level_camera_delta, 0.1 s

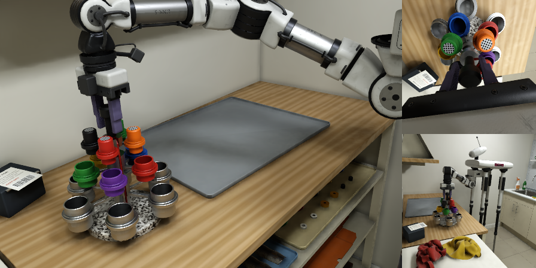R -209 303 740, 0 100 -1, 77 -1 -64, 41. Base. Camera 541, -2 41 91, 100 5 0

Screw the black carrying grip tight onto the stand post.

R500500500500486500507 B500500500
